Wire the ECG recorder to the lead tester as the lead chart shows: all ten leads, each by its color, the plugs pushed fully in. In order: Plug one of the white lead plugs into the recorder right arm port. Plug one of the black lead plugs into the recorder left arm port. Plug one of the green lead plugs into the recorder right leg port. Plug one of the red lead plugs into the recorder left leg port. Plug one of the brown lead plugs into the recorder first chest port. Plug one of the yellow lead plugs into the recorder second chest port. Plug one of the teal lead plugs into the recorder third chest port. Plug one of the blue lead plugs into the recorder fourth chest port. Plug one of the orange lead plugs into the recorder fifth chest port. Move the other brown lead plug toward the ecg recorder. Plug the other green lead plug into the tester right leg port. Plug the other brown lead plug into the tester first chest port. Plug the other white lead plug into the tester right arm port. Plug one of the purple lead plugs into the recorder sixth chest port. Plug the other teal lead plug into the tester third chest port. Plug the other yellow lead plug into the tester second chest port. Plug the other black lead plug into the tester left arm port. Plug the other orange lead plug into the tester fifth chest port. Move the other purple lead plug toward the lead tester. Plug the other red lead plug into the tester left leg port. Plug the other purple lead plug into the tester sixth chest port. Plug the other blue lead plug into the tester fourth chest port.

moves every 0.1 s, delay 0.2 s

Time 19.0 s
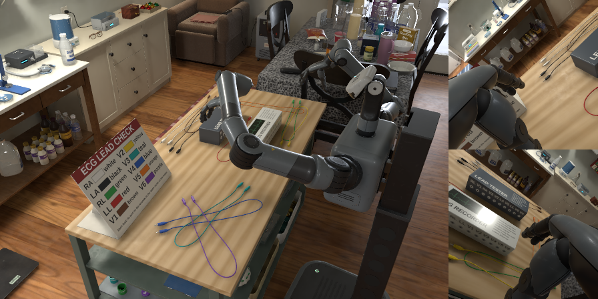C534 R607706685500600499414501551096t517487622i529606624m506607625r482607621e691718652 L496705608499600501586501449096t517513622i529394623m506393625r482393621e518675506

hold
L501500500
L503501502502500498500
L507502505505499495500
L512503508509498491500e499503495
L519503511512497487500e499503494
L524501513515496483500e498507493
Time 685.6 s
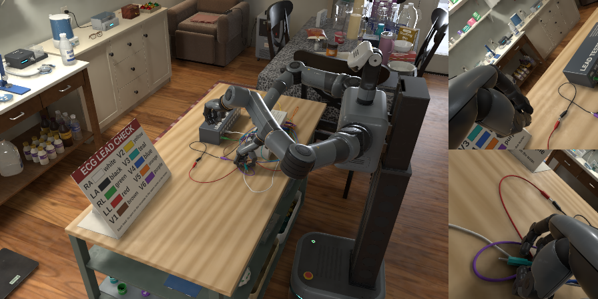C534 R525777621502600490400503509006t517530608i525561609m506544575r487540567e587694697 L492704604487598515565520427000t515459622i524448625m506449625r487449621e558682502

Rt500502500i499495500 Lt501498500
Rt500503500i499495500
Rt500500499i500499499
Rt501507497i499493496m500500498r500500499
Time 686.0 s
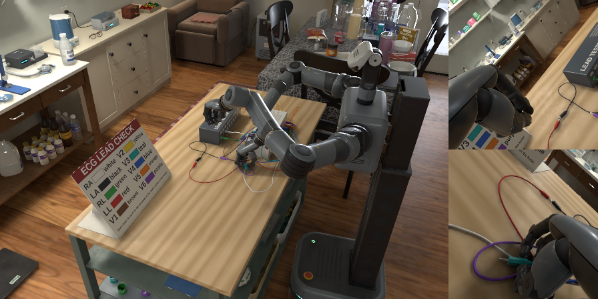C534 R525777621502600490400503509002t517532608i525556609m506544575r487540567e587694697 L492704604487598515565520427000t515459622i524449625m506449625r487449621e558682502

Rt502514494i499487492m500500497r500500497
Rt503518492i499484490m500500497
Rm500500497r500500497
Ri499484489m500500497r500500497
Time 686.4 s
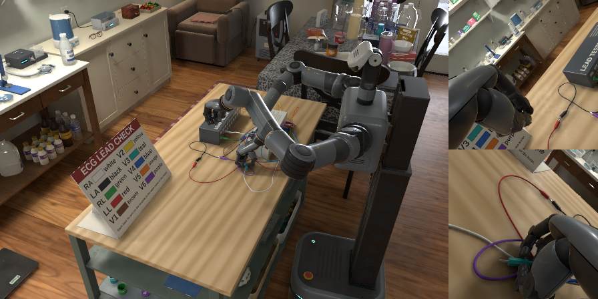C534 R525777621502600490400503509000t516533607i525554609m506544573r487540565e587694697 L492704604487598515565520427000t515459623i524448625m506449625r487449621e558682502

Rt504517491m500500497r500500497
Rm500500497r500500497
R500497500
R500493500m500500497r500501497
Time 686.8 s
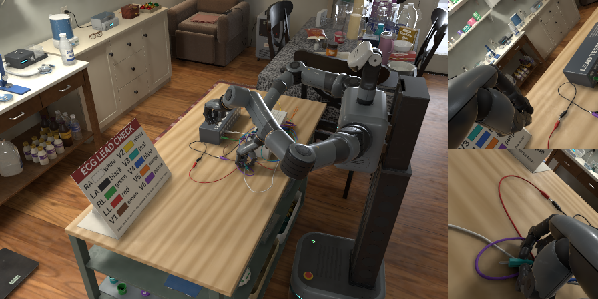C534 R525777621502600490400503509000t515534607i524553609m506544569r487540561e587694697 L492704604487598515565520427000t515459623i524448625m506449625r487449621e558682502

R500488500
R501486500m500500497r500501498
R501484500
R500482500i499484489m500501498r500501499
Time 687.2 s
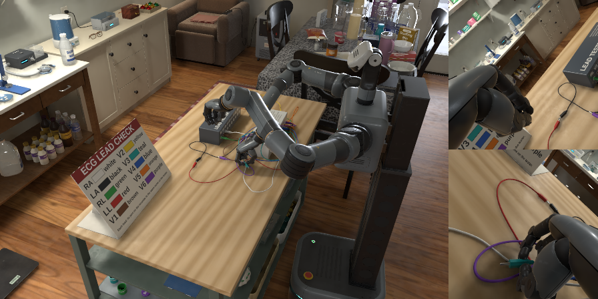C534 R525773621502600490400503510000t514534607i524553609m506544566r487541558e587693698 L492704604487598515565520427000t515459623i524448625m506449625r487449621e558682502

R500482500 Li500503499
R500485500
R500491500
hold
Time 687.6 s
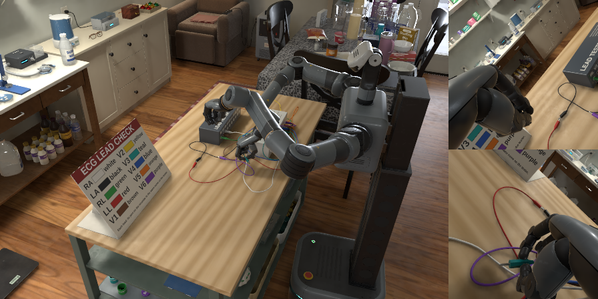C534 R525766621502600490400502510000t514534607i524553609m506545564r486542557e588689699 L492704604487598515565520427000t515459623i524449625m506449625r487449621e558682502

hold
Li500502499
R500498501
R500486504500501499500
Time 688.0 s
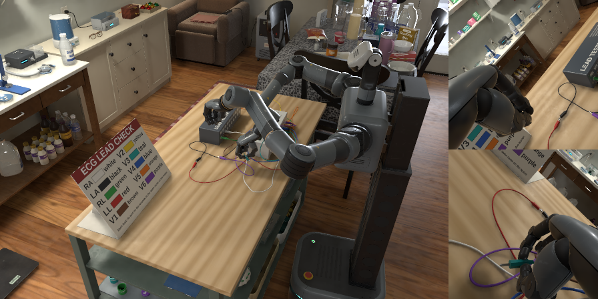C534 R525764621502600490400503509000t514534607i524553609m506545564r486542557e589688699 L492704604487598515565520427000t515459623i524449625m506449625r487449621e558682502

R499474509499504499500
R497470519499514497500
R497472528498524494500
R496478532497529493500
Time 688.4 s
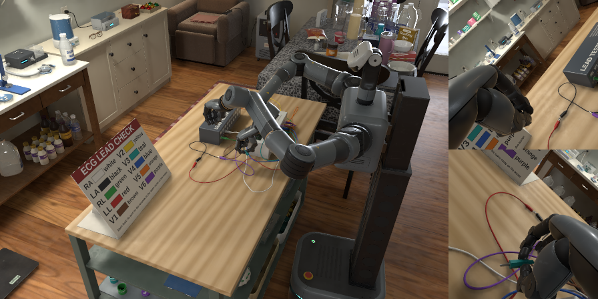C534 R525757624502599489401504515000t514534607i524553609m506545564r486542557e590685701 L492704604487598515565520427000t515459623i524449625m506449625r487449621e558682502

R495483533497530494500
R496487533496531494500
R496489533495531494500 L500500502
R497491532495531495500 L499505514
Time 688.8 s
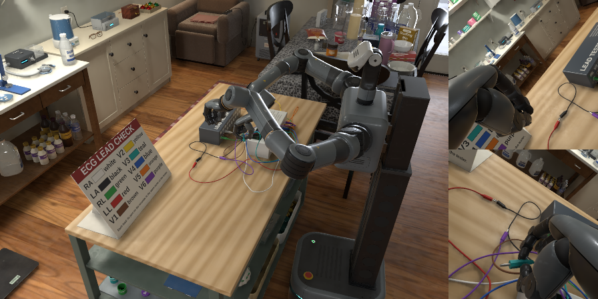C534 R523748638506598483417514554000t514534607i524553609m506545564r486542557e593681703 L492704604487598515565520427000t515459623i524449625m506449625r487449621e558682502

R497493532494531496500e505497504 L498511528500501500500
R497495532494530496500e505497504 L497518541501504501500
R497496532494530497500 L497523550501507502500
R498497531493530498500 L497526554502509502500
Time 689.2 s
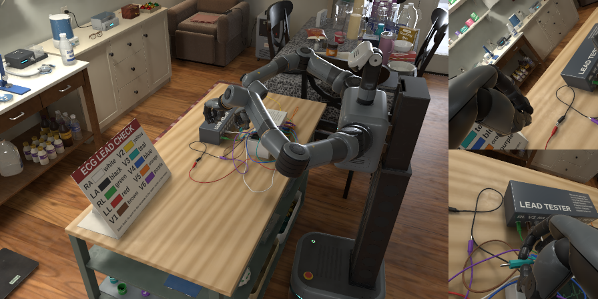C534 R522744651502596472452526584000t514535607i524553609m506545564r486542557e596680705 L491707612487598515564520426000t515459623i524448625m506449625r487449621e554683506

R498497531493531499500 L497527556503510502500
R498497531493531500500 L497528555503511502500
R498498532493530501500 L498529555503512502500e487515542
R498501533493530502500 L498531554503512502500
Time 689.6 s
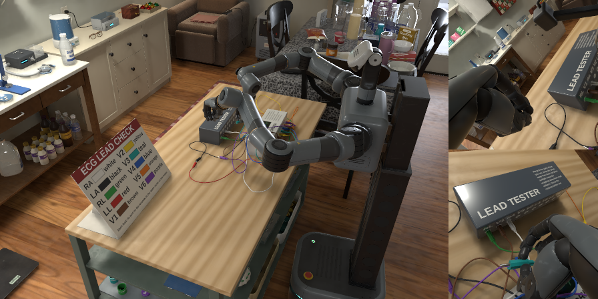C534 R520742663491593464490535593000t514535607i524553609m506545564r486542557e599680708 L490717633487597519555523420000t515459623i524448625m506449625r487449621e545690522

R498504533493530502500 L499532553503511502500
R498510533494529503500 L500535550503510501500
R498516530495528503500 L502537545503509501500
R499523522496523503500 L503534535502507501500
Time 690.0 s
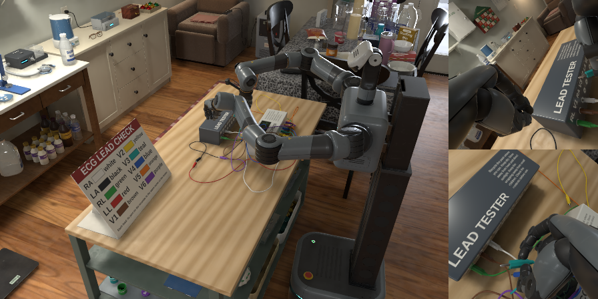C534 R518743679469588464535546582000t514535607i524553609m506545564r486542557e603683711 L489732660490596525538527411000t515459623i524448625m506449625r487449621e540697542

R500524512498516503500 L504527523502504501500
R501515504499509502500 L503516511
hold
R500499499 L500500500
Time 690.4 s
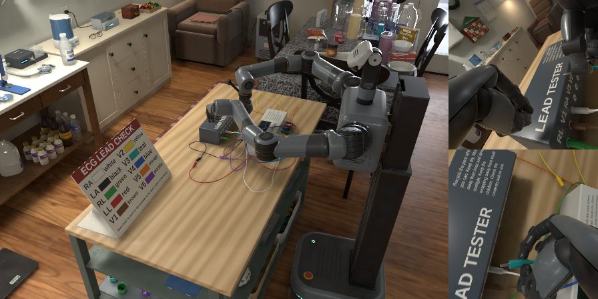C534 R517753688455585471556552565000t514535607i524553609m506545564r486542557e606687714 L491745674491596528529529409000t515459623i524448625m506449625r487449621e541705557

hold
hold
R502507499498502497500
R505513498495505494500
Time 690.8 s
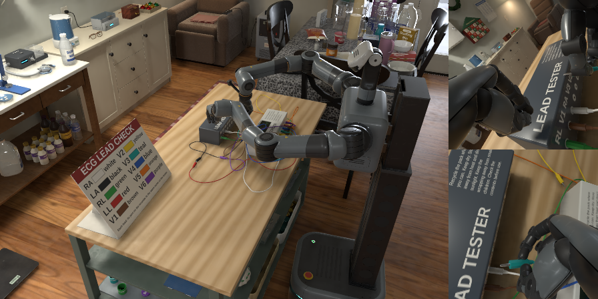C534 R517753688455584471556552564000t514535607i524553609m506545564r486542557e606688714 L490746674491595529529530409000t515459623i524448625m506449625r487449621e541706558

R506516498494506492500
R505516499495507492500
R505516498495506493500
R506515498494506493500
